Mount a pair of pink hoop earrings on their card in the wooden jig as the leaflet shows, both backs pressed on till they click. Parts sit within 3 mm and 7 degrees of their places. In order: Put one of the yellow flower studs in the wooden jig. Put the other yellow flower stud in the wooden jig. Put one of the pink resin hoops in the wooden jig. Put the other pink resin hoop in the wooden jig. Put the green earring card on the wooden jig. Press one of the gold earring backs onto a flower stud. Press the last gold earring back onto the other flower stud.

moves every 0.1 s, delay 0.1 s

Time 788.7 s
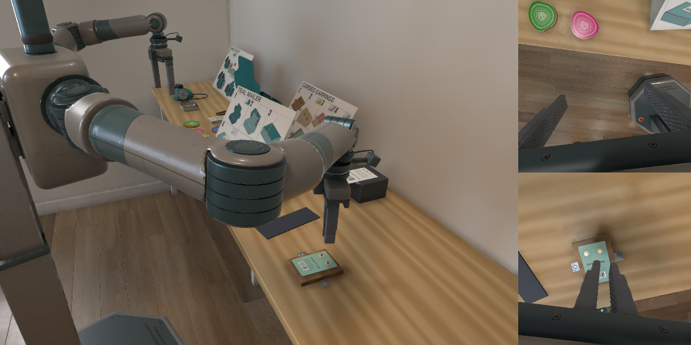C528 R539640430501600500500500400016e493563358 L397608638500600500561500421128e313552627

R497487497
hold
R499498500
hold
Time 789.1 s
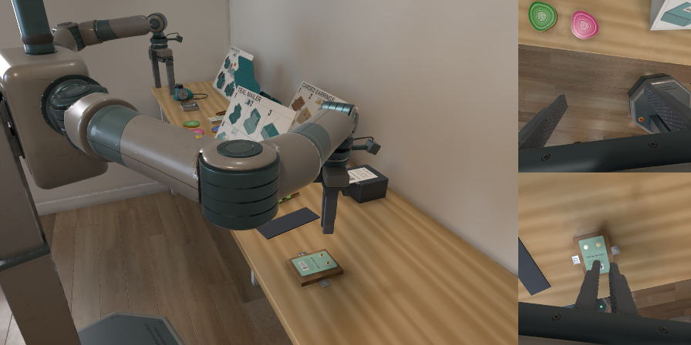C528 R538634429501600500500500400016e491562357 L397608638500600500561500421128e314552627

hold
hold
hold
hold
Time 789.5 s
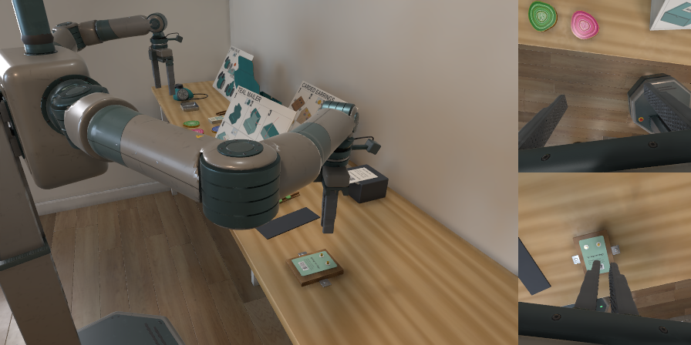C528 R538634429500600500500500400016e492562357 L397608638500600500561500421128e314552627

hold
hold
hold
hold
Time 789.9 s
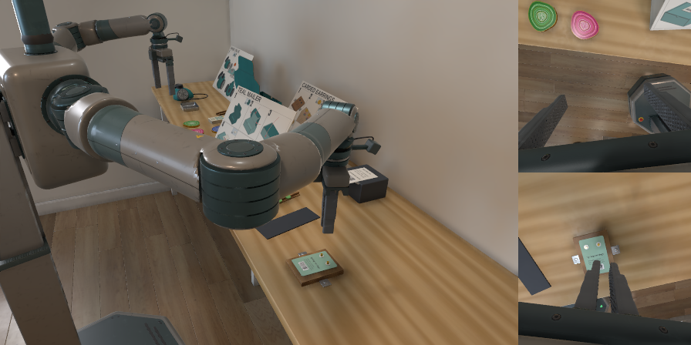C528 R538634429500600500500500400016e492562357 L397608638500600500561500421128e314552627

done
